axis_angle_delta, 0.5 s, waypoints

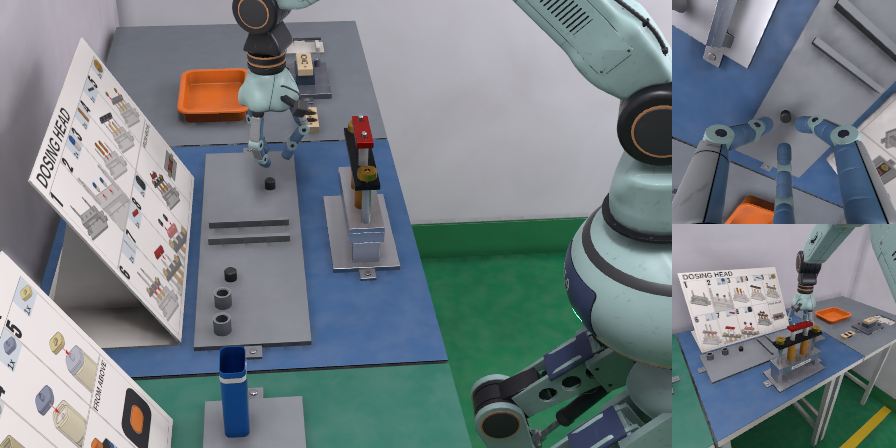R 511 -188 71, -2 0 -100, 100 8 -2, 30, tips 0 -23 147, 20 11 147, -20 12 146. Camera 457 1102 811, -3 -82 -56, -100 3 1

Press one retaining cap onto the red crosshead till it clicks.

position: 0.5 -0.4 -2.8; rotation: -0.33 -0.79 0.52 0.9; gripper: 3.0; thumb: 0.0 0.0 0.1; index: 0.1 0.0 0.0; middle: 0.0 0.0 0.0
